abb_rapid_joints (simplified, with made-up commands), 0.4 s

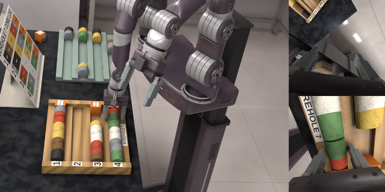R joints -31 12 79 89 46 0 94, 253 -74 890, 0 0 -100, 94 -33 0, 61. L joints 19 -3 -10 129 0 41 0, 379 299 1294, 37 13 -92, -32 95 0, 94. Torso joints 842. Base. Camera 922 1259 2080, -42 -70 -58, -89 43 13
T_ROB_R: MoveAbsJ [-30.8,11.8,79.0,89.4,46.0,-0.1,94.2], v10, fine, tool0;
T_ROB_R: g_MoveTo 60.5;
T_ROB_L: MoveAbsJ [18.9,-2.8,-10.4,129.0,0.0,41.1,-0.1], v10, fine, tool0;
T_ROB_L: g_MoveTo 94.0;
Set_torso [842.0];
Set_base [0.0,0.0,0.0];

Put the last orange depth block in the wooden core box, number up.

T_ROB_R: MoveAbsJ [-30.7,11.1,75.1,94.0,46.1,-0.1,94.1], v50, fine, tool0;
T_ROB_L: MoveAbsJ [19.0,-2.8,-10.4,129.0,0.1,41.1,-0.1], v10, fine, tool0;
Set_base [0.2,0.2,0.0];
